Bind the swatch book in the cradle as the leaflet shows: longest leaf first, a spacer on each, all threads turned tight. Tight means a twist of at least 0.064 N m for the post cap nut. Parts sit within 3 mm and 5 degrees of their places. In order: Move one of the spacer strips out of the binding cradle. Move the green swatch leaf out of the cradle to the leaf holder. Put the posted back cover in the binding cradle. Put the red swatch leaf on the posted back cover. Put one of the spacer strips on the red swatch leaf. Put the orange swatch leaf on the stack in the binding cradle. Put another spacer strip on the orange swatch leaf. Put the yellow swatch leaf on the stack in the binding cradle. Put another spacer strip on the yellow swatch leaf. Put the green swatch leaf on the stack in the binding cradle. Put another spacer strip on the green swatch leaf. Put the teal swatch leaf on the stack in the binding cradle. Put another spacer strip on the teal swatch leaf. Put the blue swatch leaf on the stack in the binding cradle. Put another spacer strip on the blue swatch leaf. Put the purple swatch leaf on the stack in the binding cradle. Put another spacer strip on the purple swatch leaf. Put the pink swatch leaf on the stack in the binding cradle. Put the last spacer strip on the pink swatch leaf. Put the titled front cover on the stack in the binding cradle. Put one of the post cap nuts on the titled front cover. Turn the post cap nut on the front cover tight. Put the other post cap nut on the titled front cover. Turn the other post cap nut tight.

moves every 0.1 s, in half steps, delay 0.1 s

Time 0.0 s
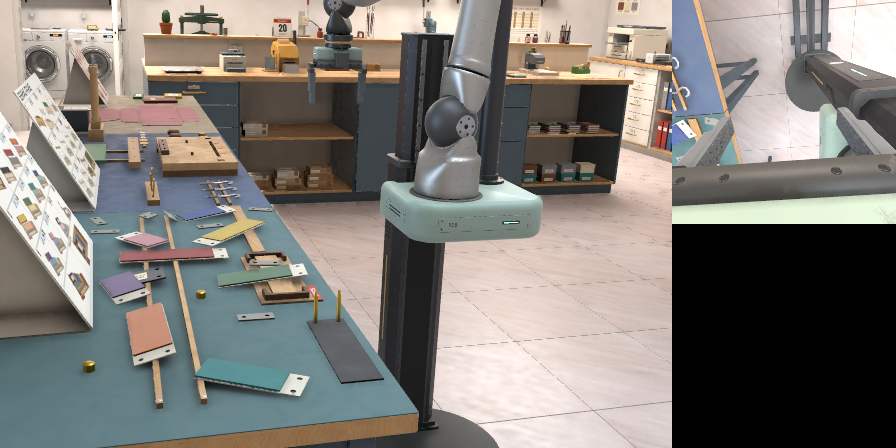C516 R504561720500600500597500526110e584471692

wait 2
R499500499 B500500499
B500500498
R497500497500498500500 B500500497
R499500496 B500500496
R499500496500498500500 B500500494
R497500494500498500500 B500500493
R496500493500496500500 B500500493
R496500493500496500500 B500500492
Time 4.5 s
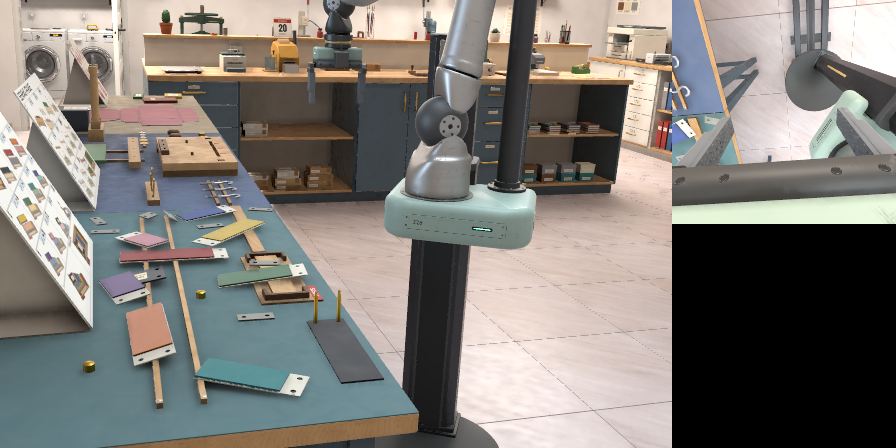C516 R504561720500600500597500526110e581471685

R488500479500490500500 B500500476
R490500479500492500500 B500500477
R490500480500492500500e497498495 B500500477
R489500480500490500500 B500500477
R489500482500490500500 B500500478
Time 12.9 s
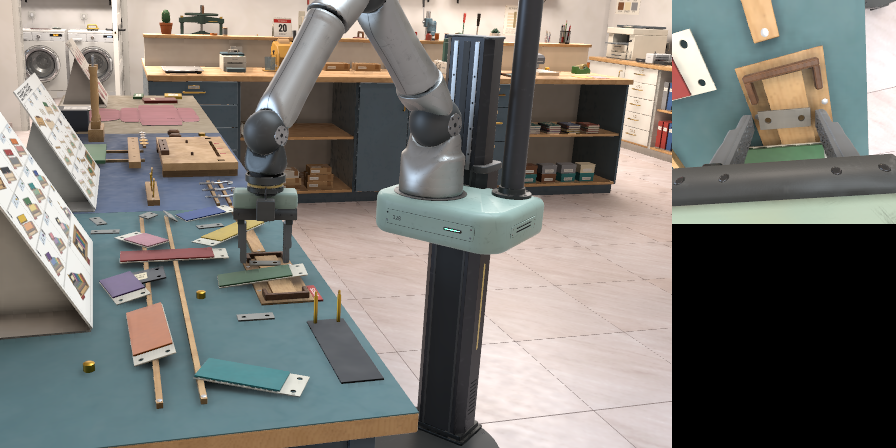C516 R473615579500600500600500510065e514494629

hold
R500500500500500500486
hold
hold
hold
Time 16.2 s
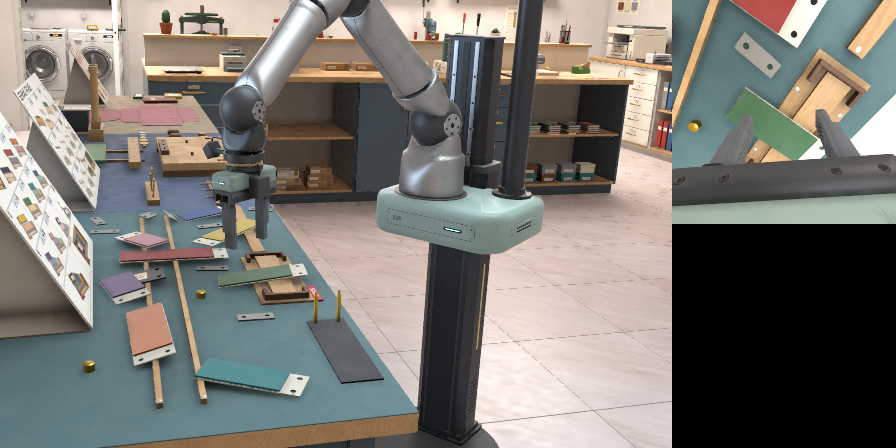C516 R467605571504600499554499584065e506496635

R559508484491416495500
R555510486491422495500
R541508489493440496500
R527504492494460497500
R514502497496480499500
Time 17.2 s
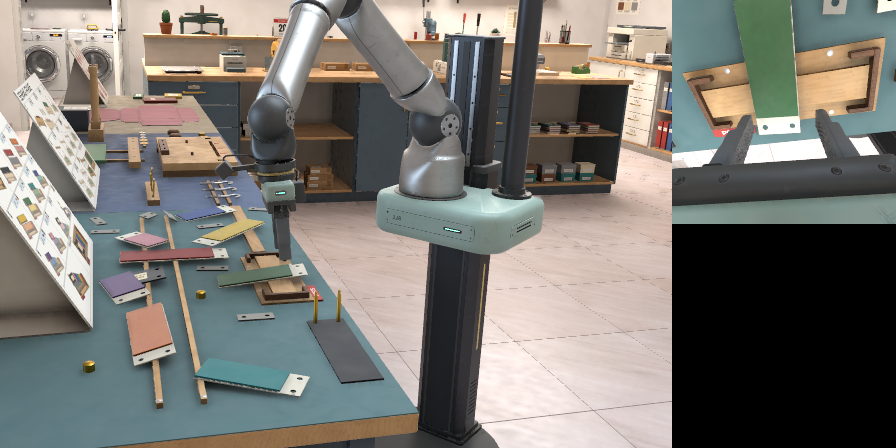C516 R482607568511599496484506599065e502497639

R490482496507548498500
R486488495510568498500
R481494493511578497500
R483500495511582497500
R480502495511584497500
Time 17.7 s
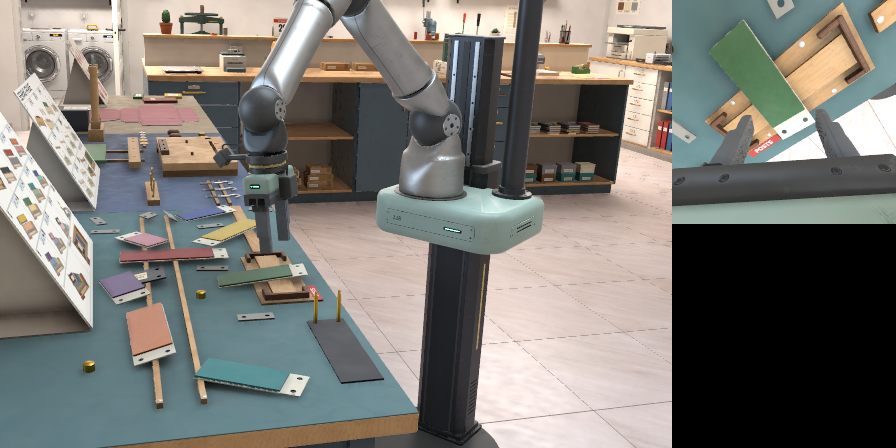C516 R478603566511599498540498591065e506496636

R481504493511586500500
R481506493511586500500
R481506493513584498500
R480506495513584498500
R481508493511584500500
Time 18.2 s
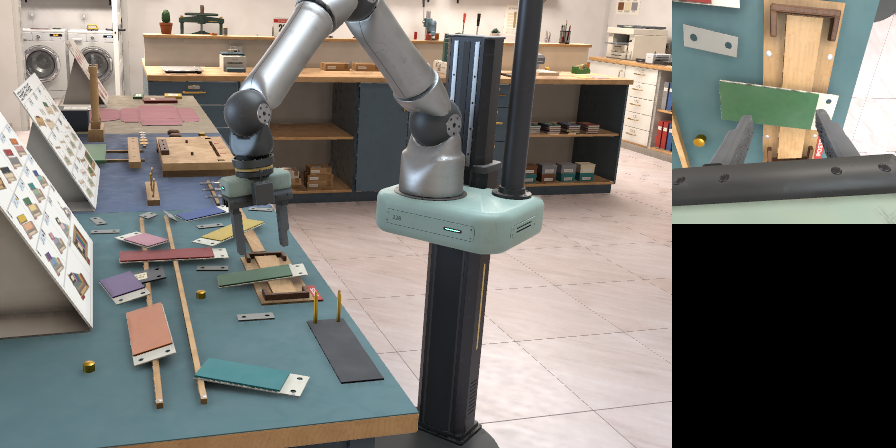C516 R473605565512599499594489532065e509498629

R483506495511584500500
R481506493511584500500
R481508493513584501500
R483508495514584500500
R481506493513584501500
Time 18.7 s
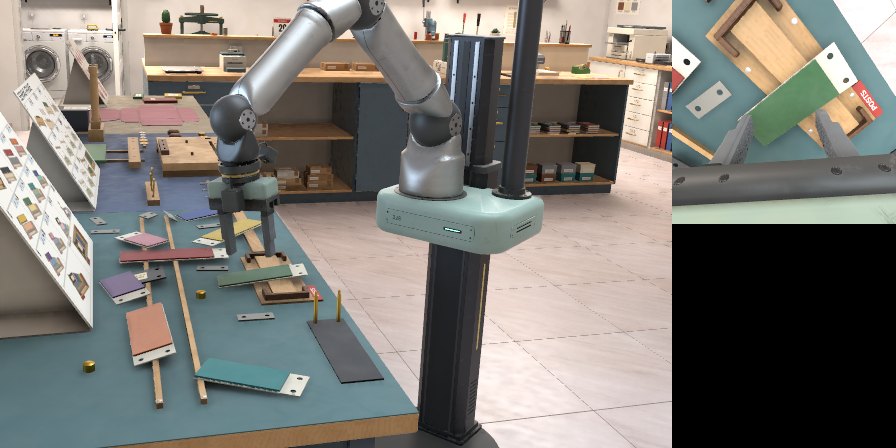C516 R468607563512599501588490453065e511502622

R481506493513584501500
R483506495513582501500
R483508495511576503500
R489504495509558503500
R493504496506536500500
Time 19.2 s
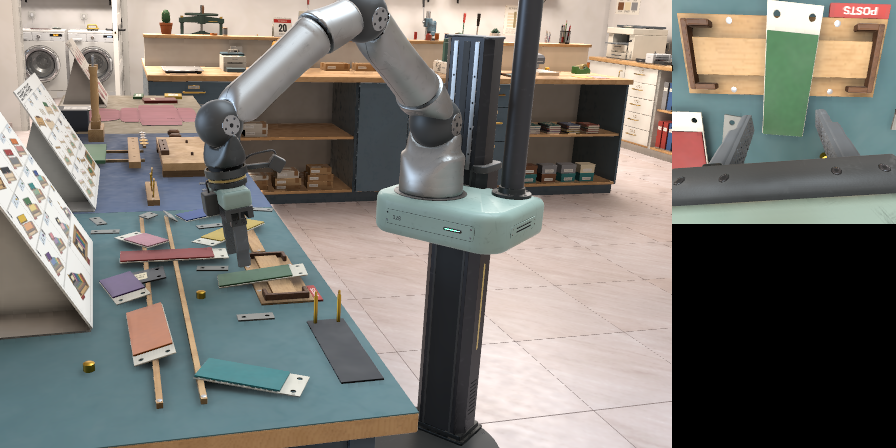C516 R463608561513599503531499405065e513507615

R496502499503518500500
hold
hold
hold
R507516501500500503500
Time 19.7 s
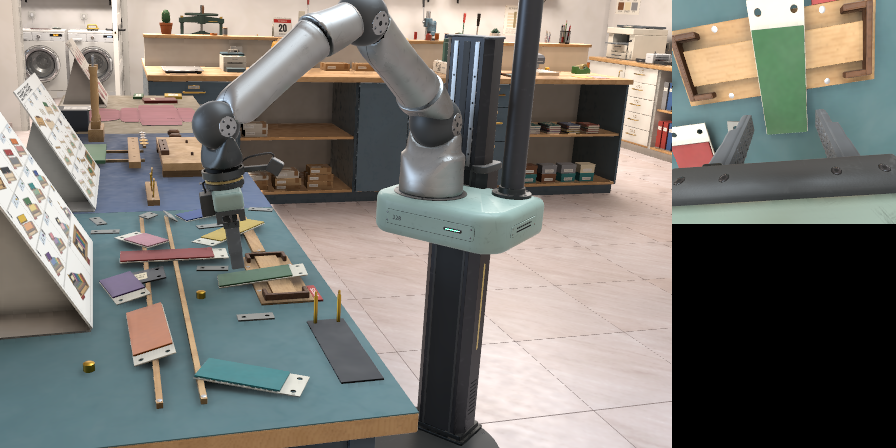C516 R462609561513599503519501402065e513508614

R514532502
R513536501500500503500
R507532501
R504520501
hold
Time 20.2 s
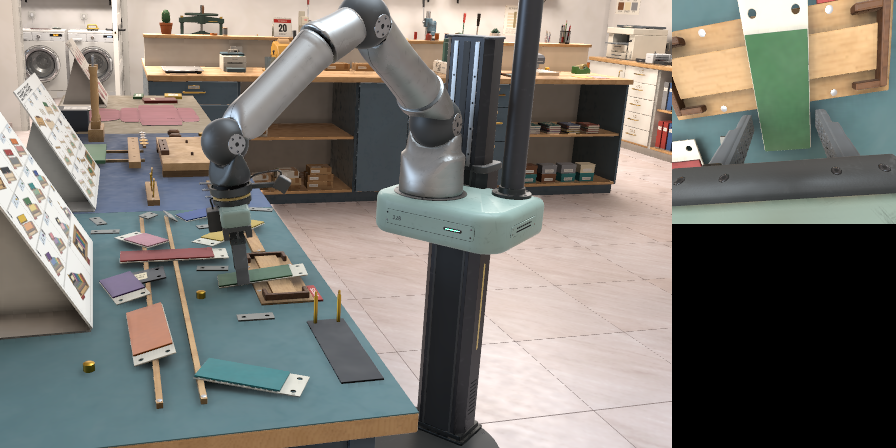C516 R465616562512599503519501402065e514509612

hold
R500500500500500500486
hold
hold
hold
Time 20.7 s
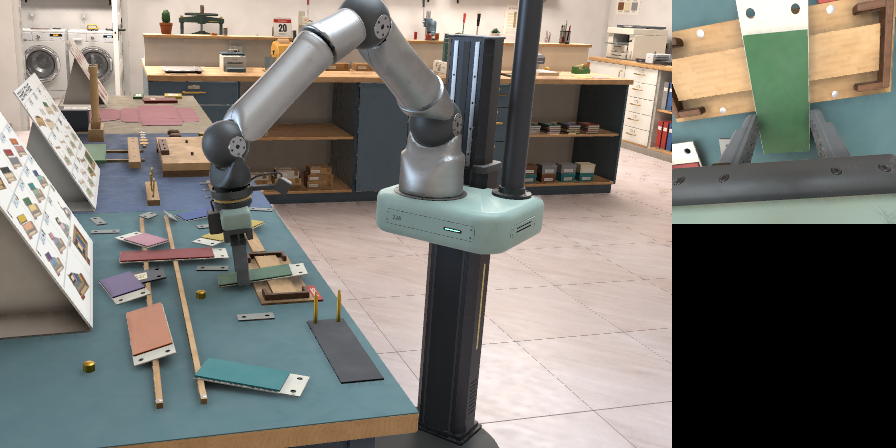C516 R465617562511599503519501402054e514510612

hold
R500500500500500500496
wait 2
R500478500
R497454503
R485430519500506500500
R467422543501512501500
R447450574502520504500
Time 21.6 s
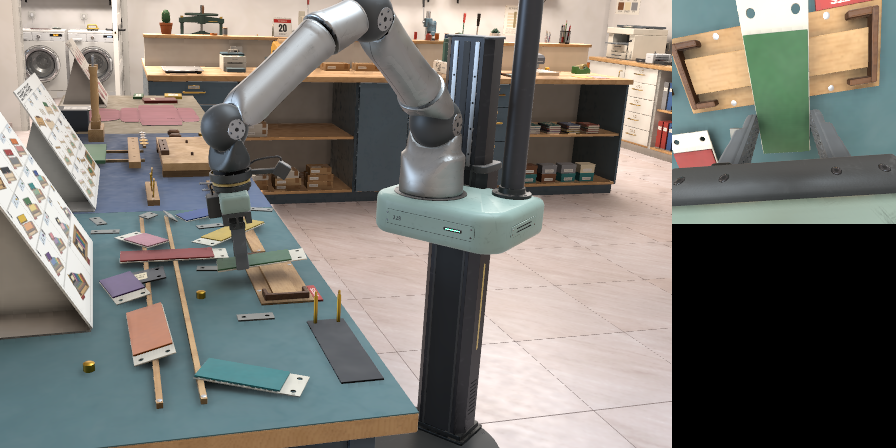C516 R464608563511599503517501402054e515505615

R428488597502526504500
R421508604502528504500
R419508605502530507500
R422506605502530507500
R421508607502528507500
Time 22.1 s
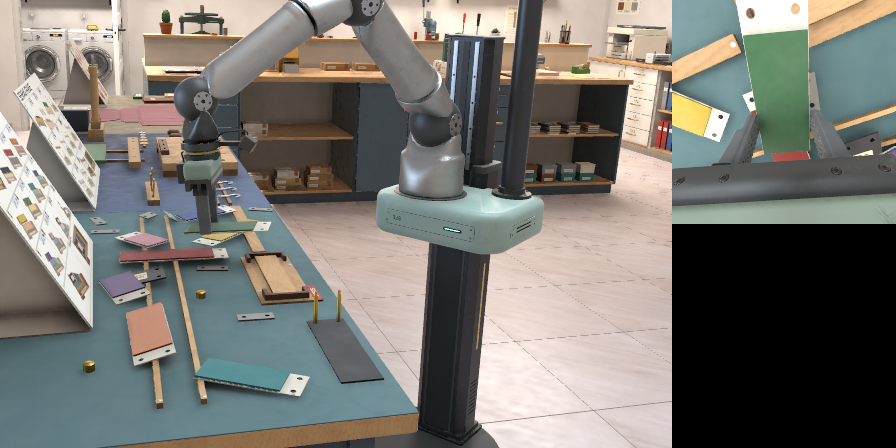C516 R445602588507600502493502400054e510500625

R421508607500528506500
R421508607500528506500
R419508605500530506500
R422510603500528506500
R430520594500524506500
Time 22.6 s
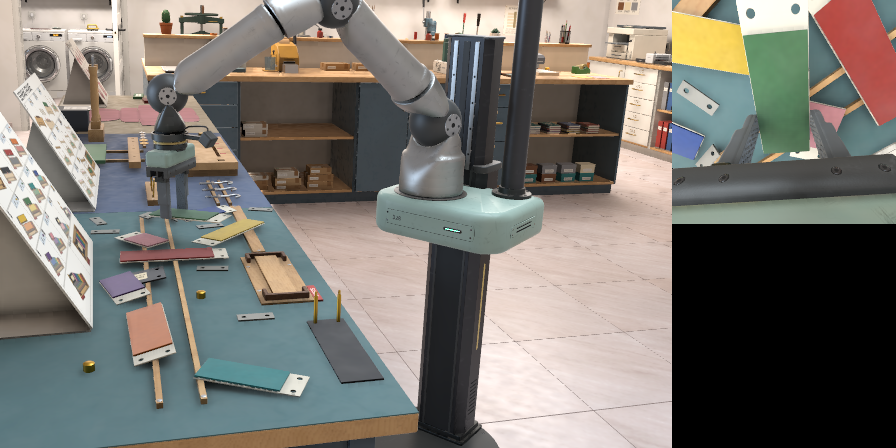C516 R423605618503600501466502406054e499502635

R443530578499522504500
R466538545499514504500
R486538517
R497524503
R500508500500500500511
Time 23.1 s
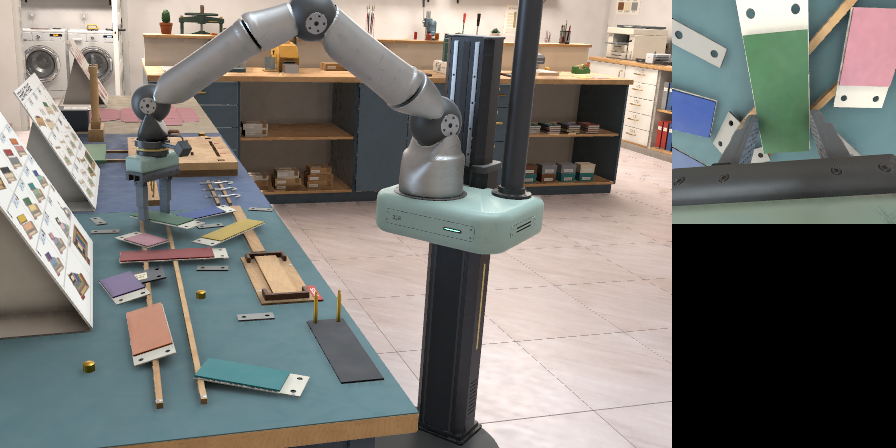C516 R411613635499600500451500413054e489509641

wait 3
R500500500
hold
hold
R503480497
R510462487500502500500
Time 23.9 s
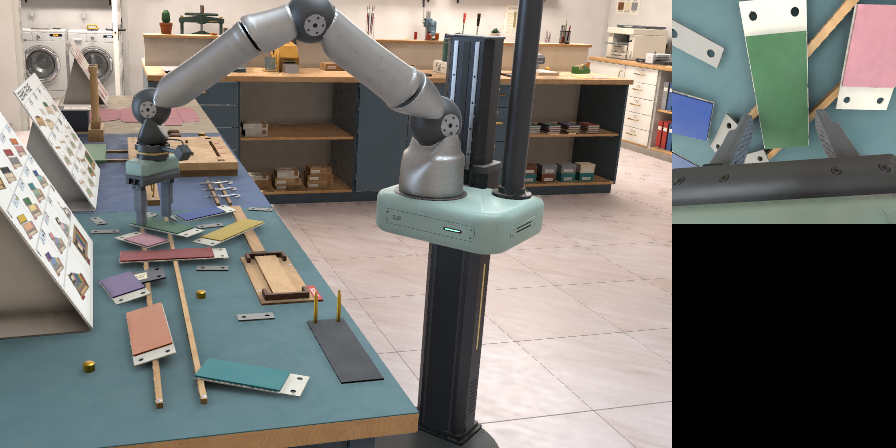C516 R411614635499600500451500413065e489509641

R536468454500508500500
R561486418500516500500
R575494398500518500500
R579494396500520500500
R579496396500520500500
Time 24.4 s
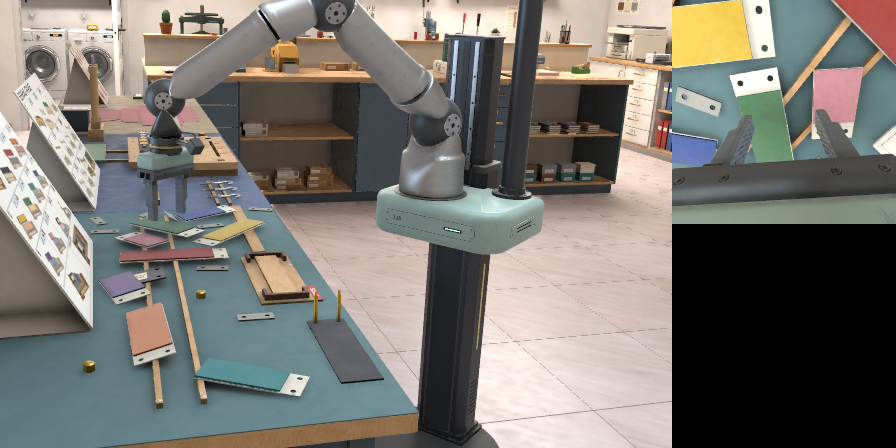C516 R422608619499600500443499418065e499503633

R578496395500518500500
R578496395501518499500
R578494395499520499500
R581494395499520499500
R579496396500518500500
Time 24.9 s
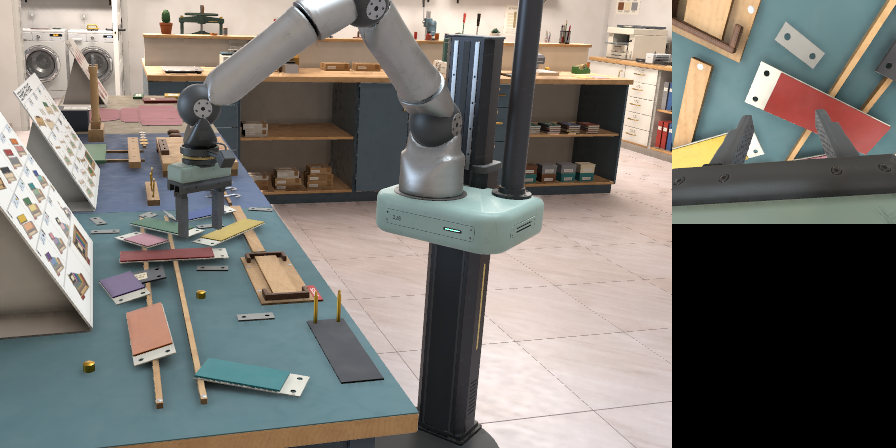C516 R444606590499600500429500430065e515500620

R578496395500518500500
R578496395500520500500
R579496396500520500500
R581496395500518500500
R578496395499518499500
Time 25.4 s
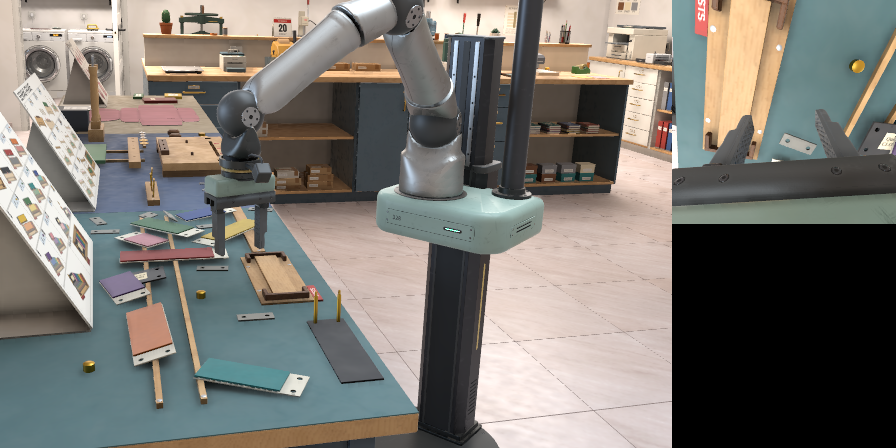C516 R466605561499600501417500445065e529503609

R578496395499520499500
R578496395500520500500
R581496395500518500500
R579496396497518500500
R576498396497518500500
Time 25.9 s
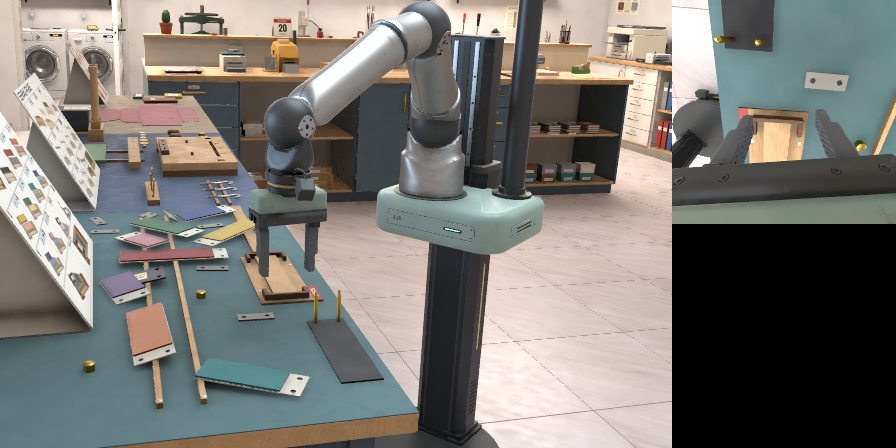C516 R488604531500600501408500461065e540513597

R572506403500518500500
R563520416500516500500
R537534449
R512542484
R499528499
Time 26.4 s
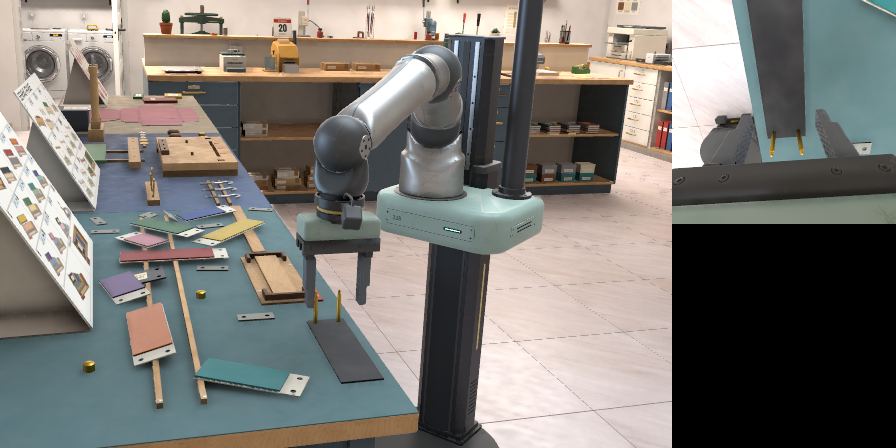C516 R505607508500600501403500474065e544531588

R499510501
hold
hold
R499516504
R497530506500502500500
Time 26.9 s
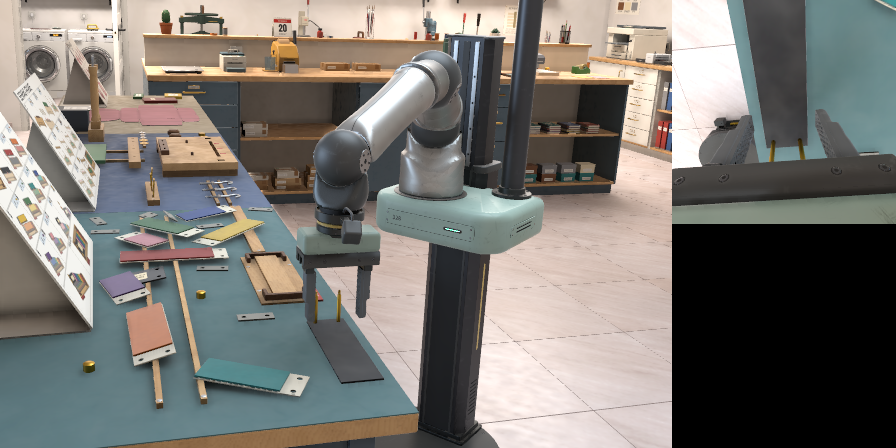C516 R505611508500600500403500474065e544532587

R499536504
R499530501
R500518500
hold
hold
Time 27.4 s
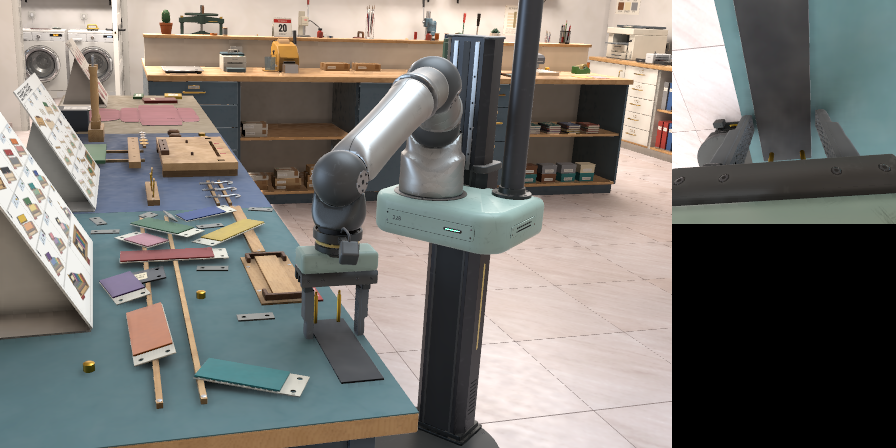C516 R504618509500600500403500475065e544535587

R500500500500500500488
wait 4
R500500500500500500495
hold
hold
R499480501500496500500
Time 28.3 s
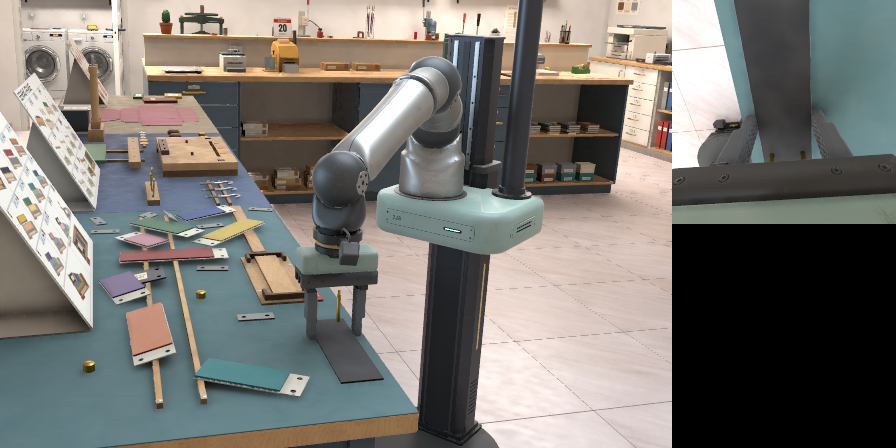C516 R504618509500600500403500475057e544535587

R496462507500488500500
R489462520500462500500e505464513
R483476536500432500500
R479488543501418499500
R477496544501414499500
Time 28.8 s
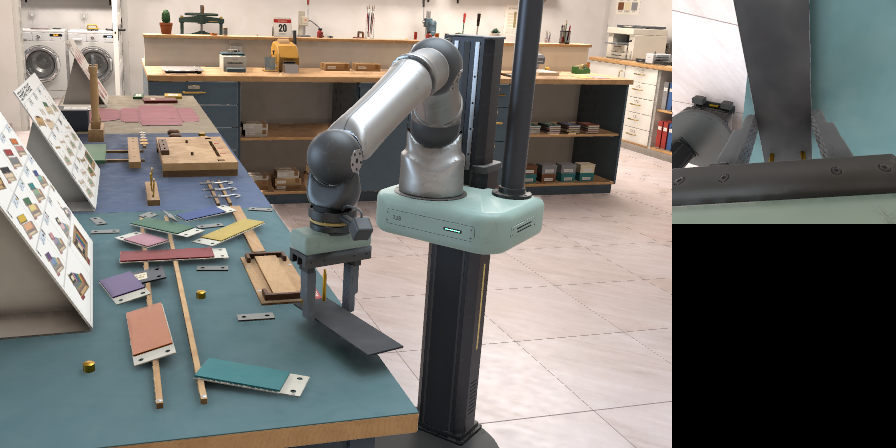C516 R501611515500600500419500441057e544527589

R477500544500412500500
R479500546500412500500
R479500546501412499500
R477502544500412497500
R477500544499412499500
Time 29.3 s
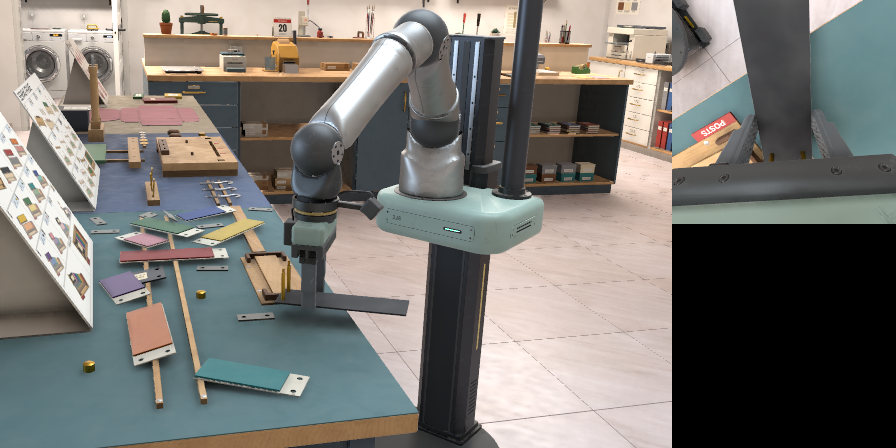C516 R495612527500600500490500400057e538516596

R477500544500412500500
R477500544500412500500
R477500544501412499500
R477500544500414497500
R479500543499414499500
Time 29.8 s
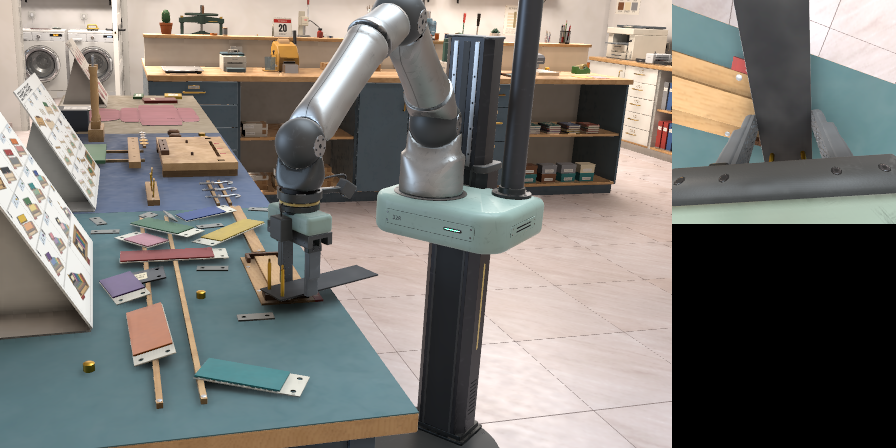C516 R489612540501600500568499427057e529507605

R479500546499412499500
R479500546500412500500
R477502544500416500500
R480500539499422499500
R485500530499440499500
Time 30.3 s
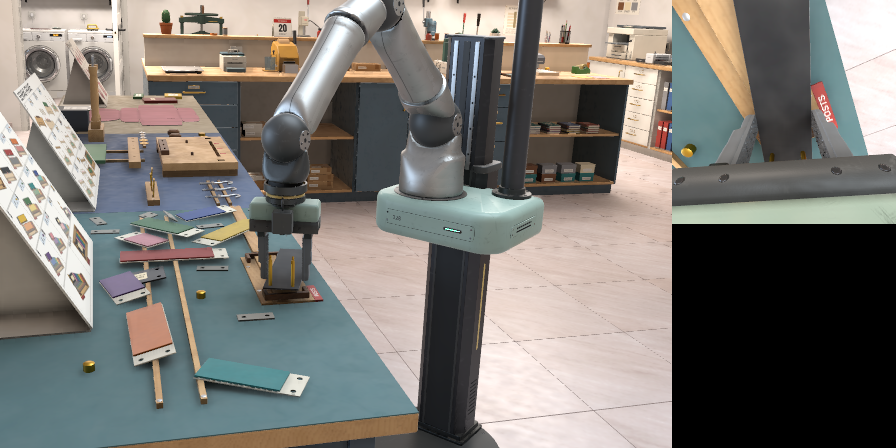C516 R483612552501600500600499500057e520502615

R489500520500460500500
R496500510500480500500
hold
hold
hold
R500508500501500501500
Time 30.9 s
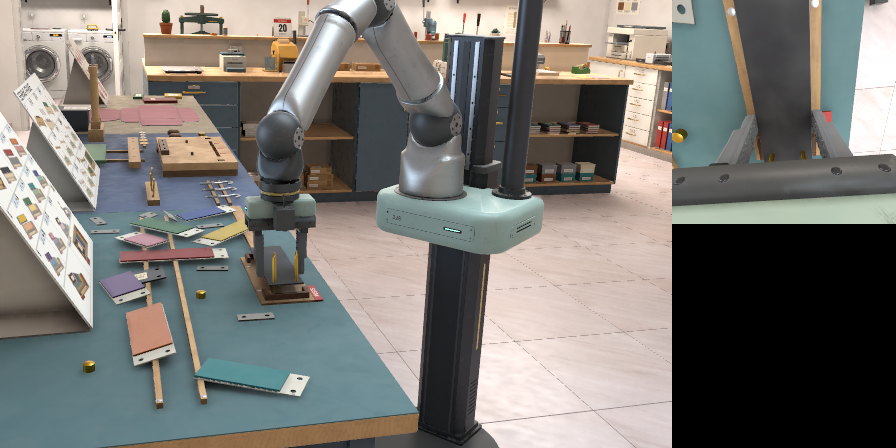C516 R481612555502600500597498525057e516500620

R500514500
R500516497501500501500
R499516499
R500510500
R500504500500500500510
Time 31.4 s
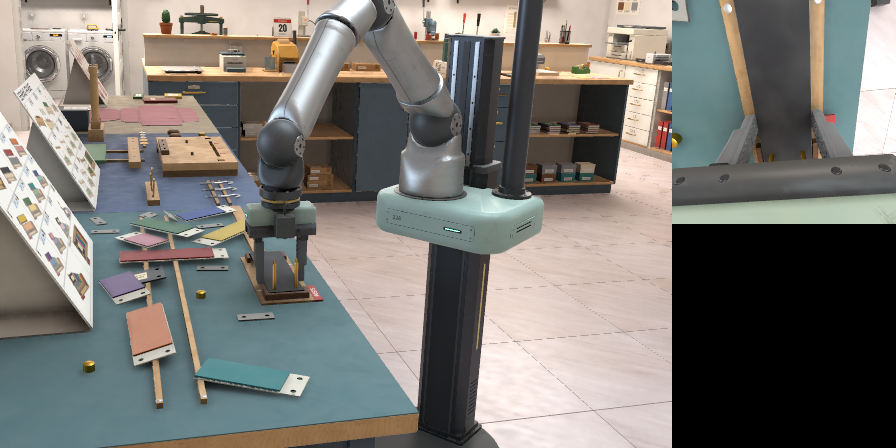C516 R481616555501600501597499525057e515502618

R500500500
hold
hold
hold
hold
R493484507500508500500
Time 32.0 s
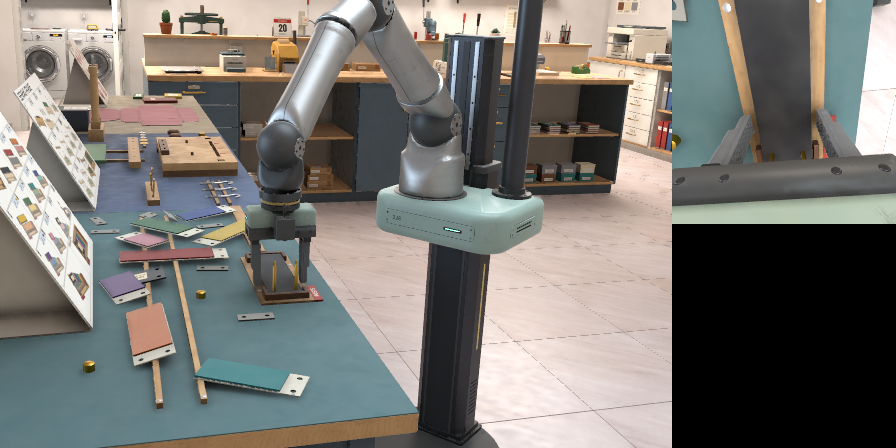C516 R481616555501600501597499525067e515502618

R481468517500520500500
R453470538500548500500
R431484556500574500497
R418494566501586501500
R416496569501590501500
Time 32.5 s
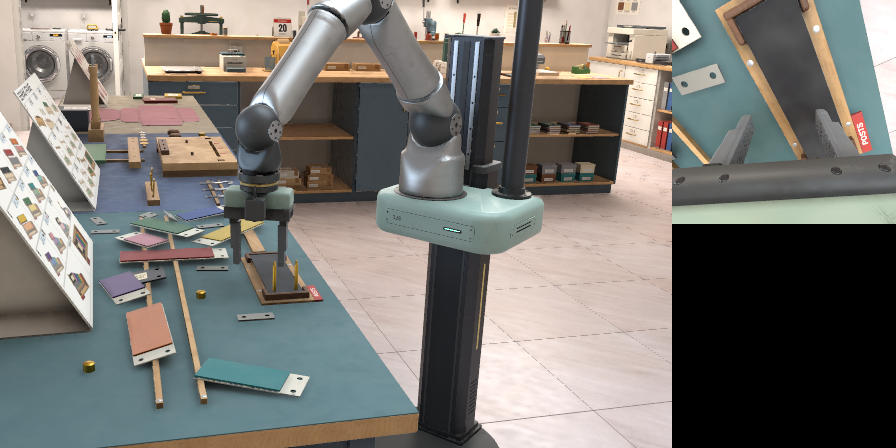C516 R470610565501600500598499482064e515499622

R416498569500592500500
R416500569499590501500
R417498567500588503500
R422498562501584501500
R440500548500564500500
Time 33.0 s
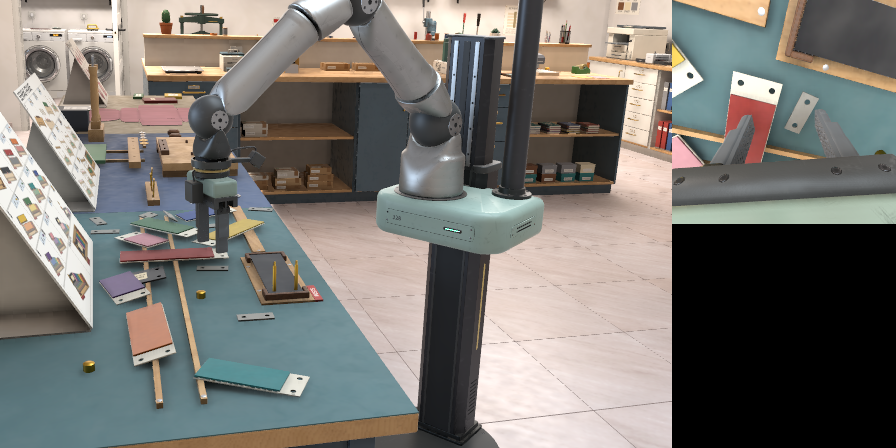C516 R447610584500600500550500413064e509500626

R461500532500542500500
R482500516501520501500
hold
R500500500500500500500
hold
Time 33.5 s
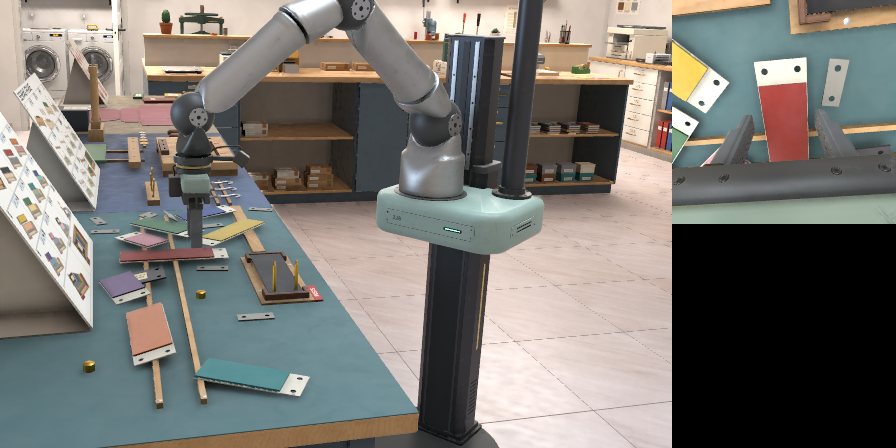C516 R440610590500600500525500403064e506502626

R500502500
R503514497
R503528497
R501532499
R501528501
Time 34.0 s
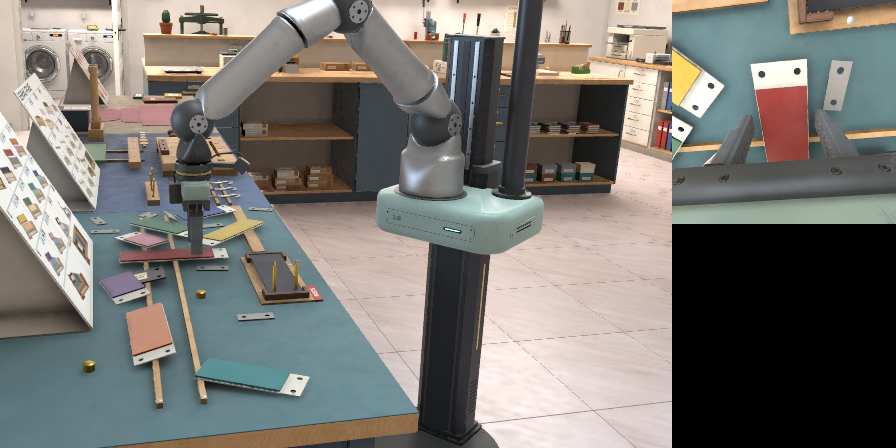C516 R440614590500600500525500403064e505503625

R501518501
hold
hold
R500498500500500500487
hold
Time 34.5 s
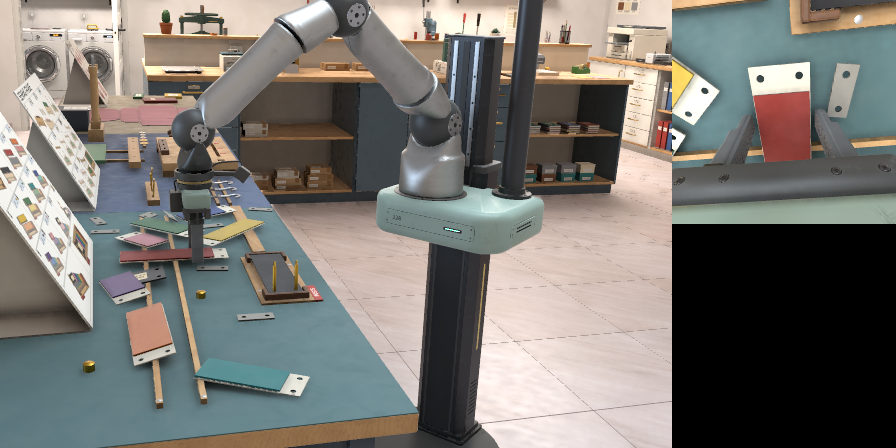C516 R440617590500600500525500403064e504505624

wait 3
R500500500500500500495
hold
hold
R504480496500506500500
R514460488500516500500
R542454468499542501500
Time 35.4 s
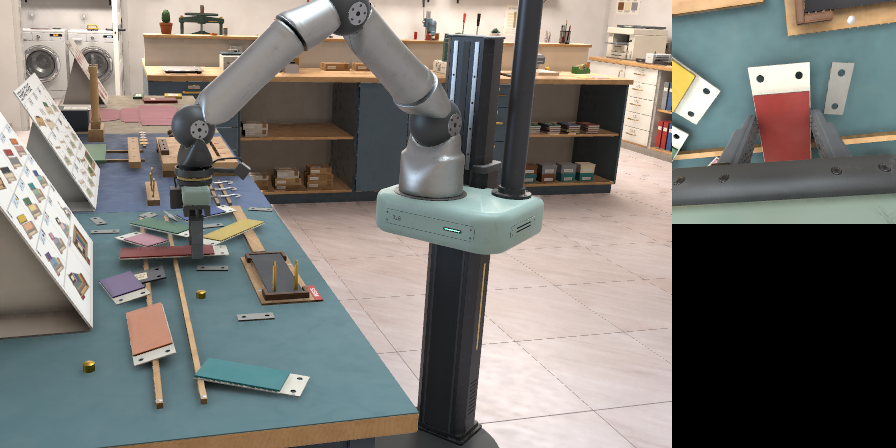C516 R441614589500600500521500402055e505504625

R566462447500572500500
R582470434500586500500
R583480430500590500500e579492454
R584484431500592500500
R586484430500592500500
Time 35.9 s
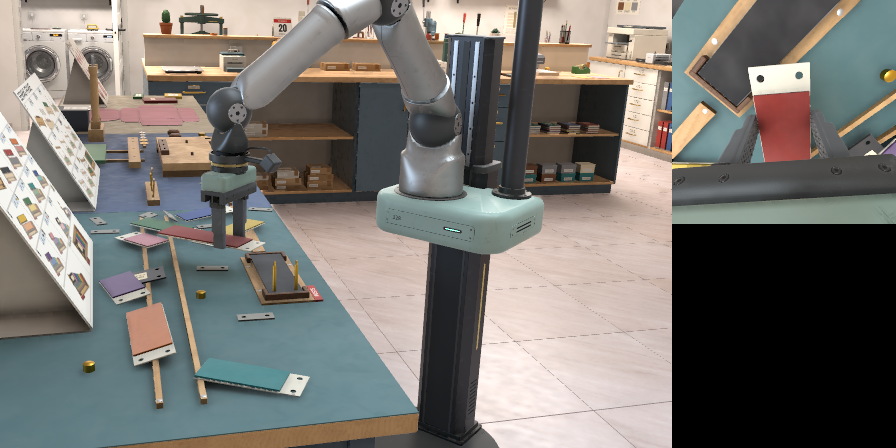C516 R460605573500600499451499413055e522499617

R583484433500592500500
R579484437500586500500
R560488452500566500500
R539492468499542499500
R519498485499522499500
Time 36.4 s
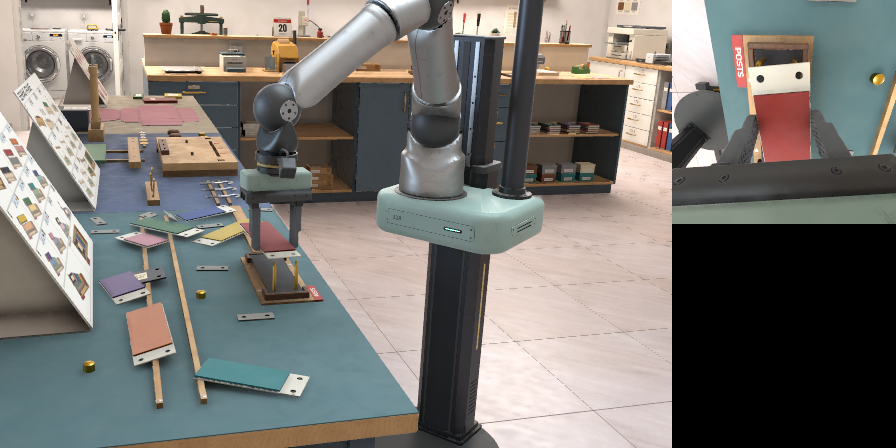C516 R480601557500600500405500468055e541500608

hold
R500500500
hold
hold
R500508500
R500518500
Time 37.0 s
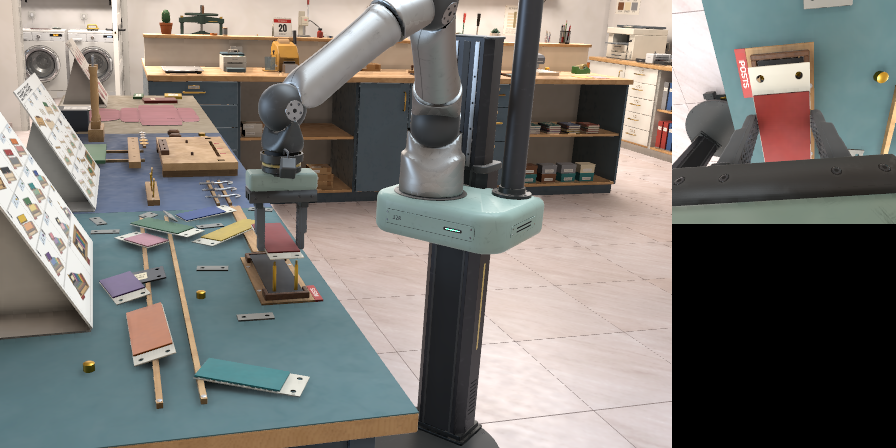C516 R481601556500600499403500474055e543500607

R500526500
R499530501
R499538501
R500542500
R500538500
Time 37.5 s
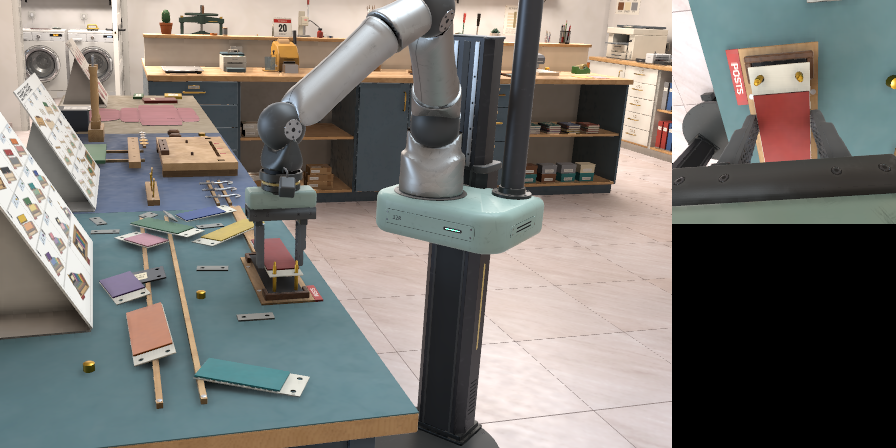C516 R481610556500600499403500474055e542503605

R500530500
R500516500
R500506500500500500510
hold
hold
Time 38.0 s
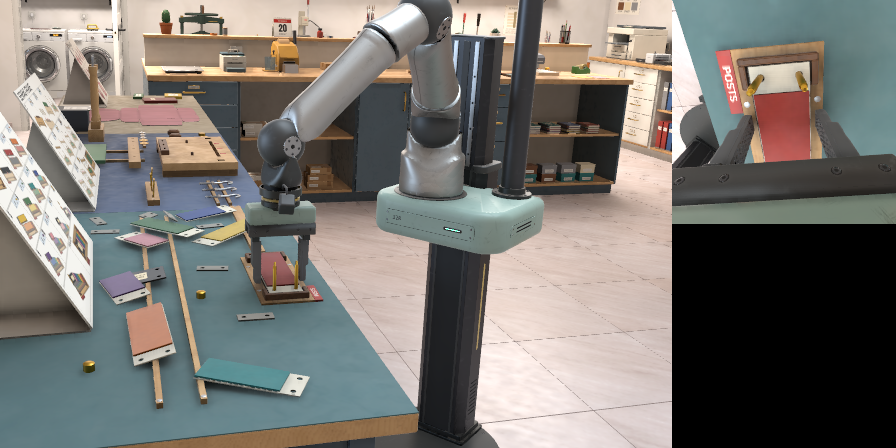C516 R481615556500600499403500474065e540506603

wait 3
R490482505500502500500
R475466515500504500500
R440474540500508500500
R407490561500514500500
R390500569500516500500
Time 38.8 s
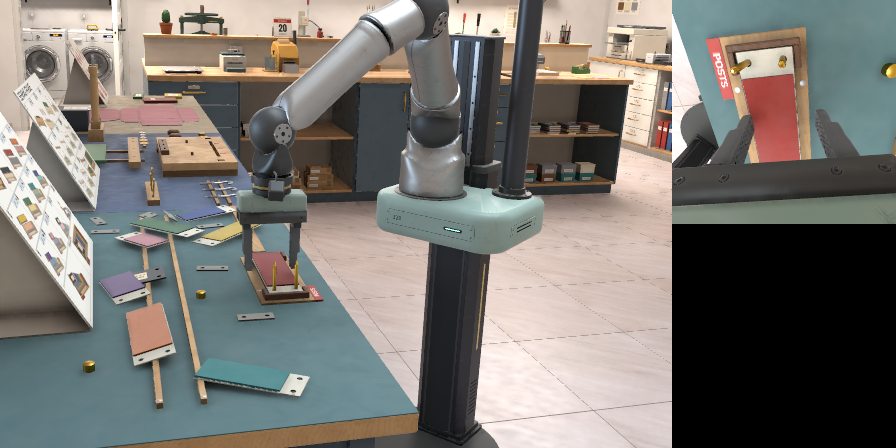C516 R475611560500600499403500477065e537504605

R396504566501516501500
R419504553503512500500
R447502535500508500500
R474500516
R492500506
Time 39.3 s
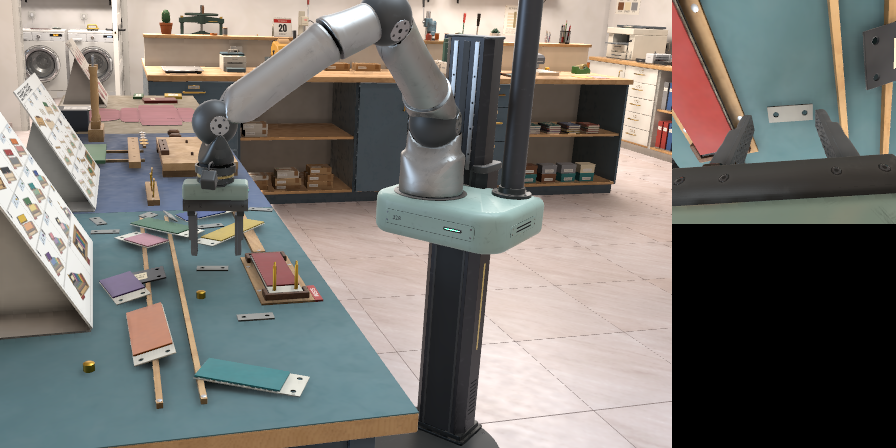C516 R451611576500600500401500490065e523508608

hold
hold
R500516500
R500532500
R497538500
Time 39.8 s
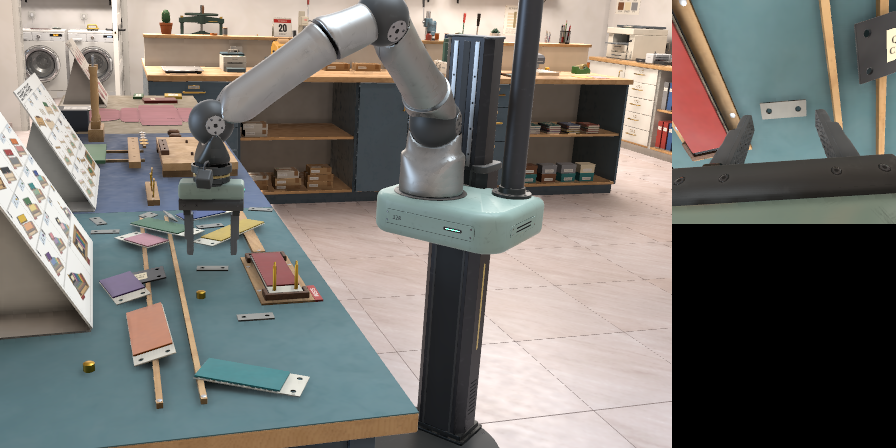C516 R450612577500600500400500490065e522508608

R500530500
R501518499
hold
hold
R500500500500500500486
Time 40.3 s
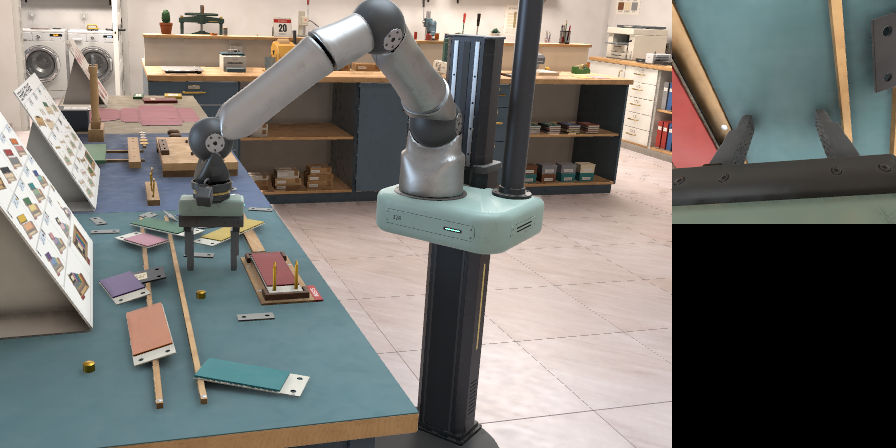C516 R450619577500600500400500490065e520511607

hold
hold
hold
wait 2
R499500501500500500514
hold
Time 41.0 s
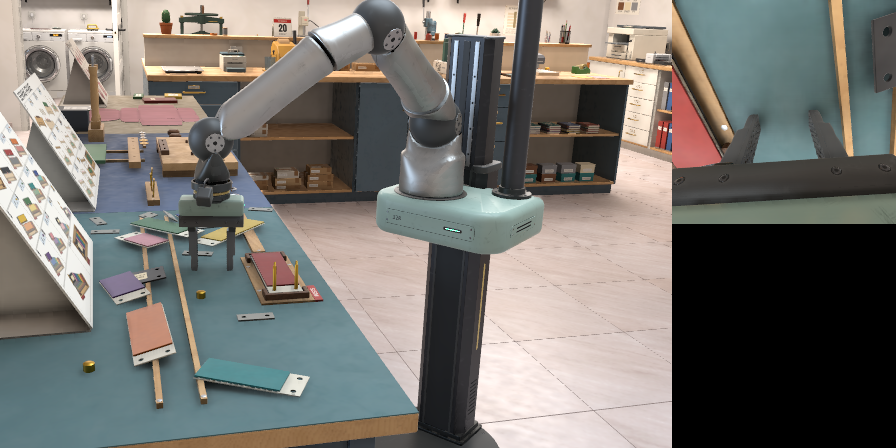C516 R450619577500600500400500490051e520511607

hold
hold
R500494500
R500480500
R501470499
R501468499
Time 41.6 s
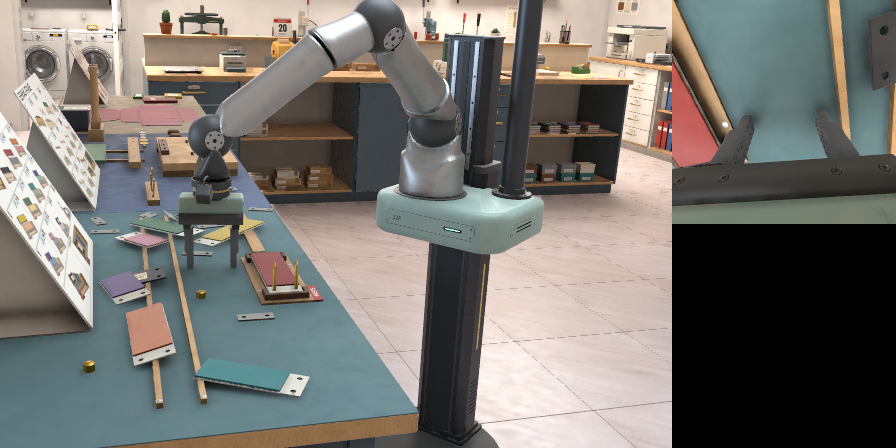C516 R449617577500600500400500490065e520510607

R500476500
hold
hold
hold
R499486504500490500500
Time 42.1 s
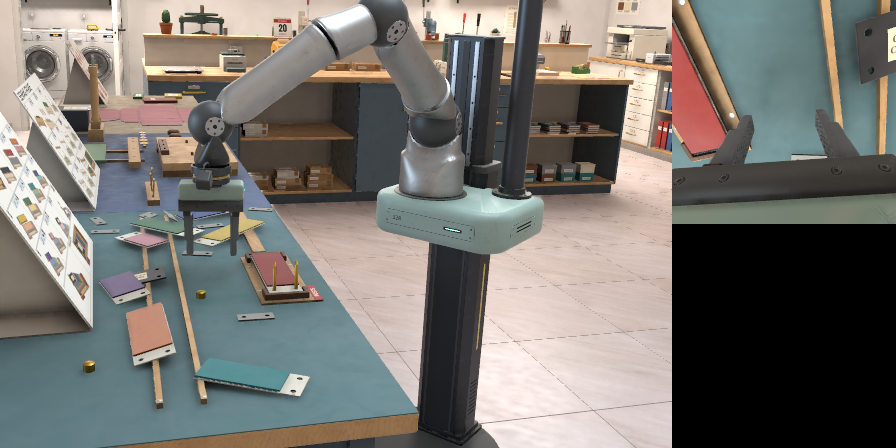C516 R450612577500600500400500490065e522508608

R495476511500478500500
R489480523500454500500
R482490533500432500466
R480500539500420500500
R478506540500416500500
